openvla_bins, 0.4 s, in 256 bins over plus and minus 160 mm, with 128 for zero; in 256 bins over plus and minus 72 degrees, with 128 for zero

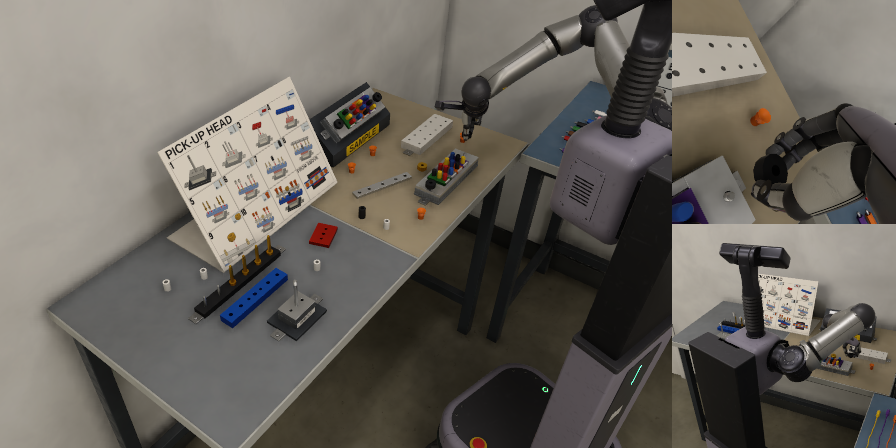R 352 -244 1651, 0 76 65, 31 -62 72, 18, tips 13 23 104, 20 54 105, 4 54 106, -9 36 47. Base. Camera 1833, 0 -76 -65

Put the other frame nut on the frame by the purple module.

128 129 128 128 128 128 11 128 128 128 128 128 128 128 128 128 128 128 128 128 128 128
